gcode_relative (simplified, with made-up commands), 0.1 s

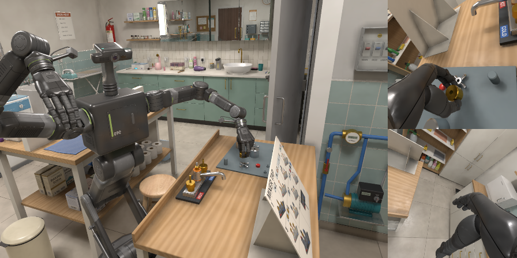R 368 -340 465, 0 0 -100, 100 0 0, 96, tips 15 -12 123, 21 106 124, 4 106 125, -13 107 122, -28 104 102. L 430 456 58, 4 -3 -100, -84 54 -4, 28, tips 15 -26 124, 24 -69 125, 6 -69 125, -10 -40 58, -21 -40 52. Base. Camera 1116 -592 703, -65 66 -37, 72 69 -4

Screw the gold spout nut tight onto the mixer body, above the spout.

T2 G91 G1 X-1.7 Y-14.6 Z5.1 A0.1 B-0.1 C4.7 S13.4
